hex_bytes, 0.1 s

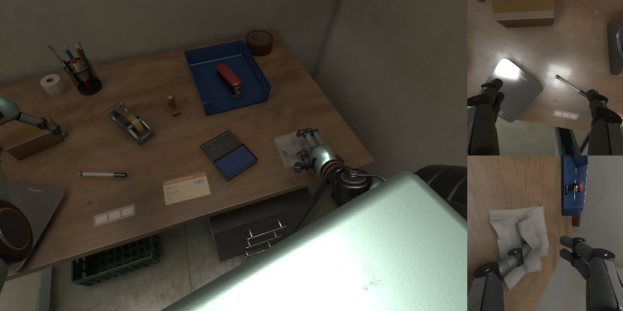R 206 597 430, -21 47 86, -11 -88 46, 45, tips 0 -32 145, 12 31 147, -12 31 147. L -494 487 350, 0 100 0, 88 0 47, 126, tips 0 75 145, 12 -74 147, -12 -74 147. Camera 647, 0 84 55, 100 0 0

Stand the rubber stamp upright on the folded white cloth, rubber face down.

7FE7FF7FB800800800A3A800800800800800800800800800800800800800800800000800800800800800800800800800
